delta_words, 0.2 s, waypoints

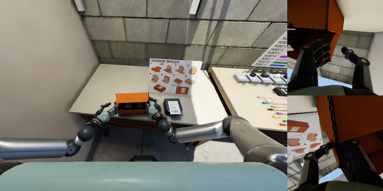R 34 582 423, -39 11 91, -92 -9 -38, 0, tips 0 -15 144, 23 0 145, 0 1 146, -23 3 146. L -218 569 361, 31 28 91, -95 3 32, 29, tips 0 26 145, 23 -20 147, 0 -20 146, -23 -21 147. Base. Head 0 52. Camera 1495, 0 79 62, 100 0 0

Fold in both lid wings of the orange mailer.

R down 2 away 1 tipaway 0t500503499i500495497m500493496r500493497 L left 26 up 4 away 1 tipnear 10 cw 3 tipleft 4 close 1t500498500i500499500m500500500r500500500 B500500500
